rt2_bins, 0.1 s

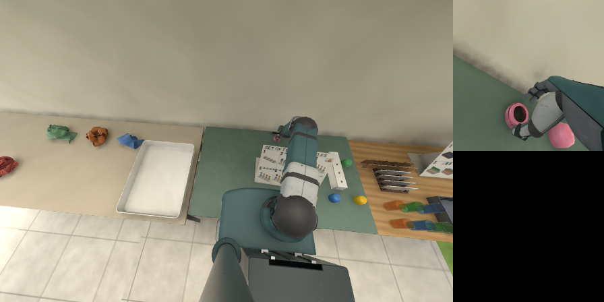R 695 -167 46, 0 0 -100, 96 -28 0, 62, tips 15 9 124, 24 85 125, 6 85 125. Base. Camera 4 179 1037, 46 4 -88, 9 -100 0

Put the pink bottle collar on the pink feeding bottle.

0 128 128 125 128 128 128 92 128 128 128 128 128 128 128 128 128 128 128 128
